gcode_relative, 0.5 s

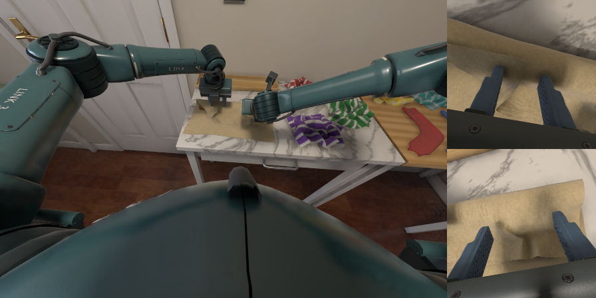R 566 -70 917, 76 0 -65, 1 -100 1, 70. L 612 80 895, 34 -1 -94, 1 -100 2, 41. Base. Head 6 54. Camera 102 7 1289, 58 6 -81, 10 -100 0

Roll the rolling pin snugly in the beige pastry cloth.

T2 G91 G1 X1.9 Y0.3 Z-3.3
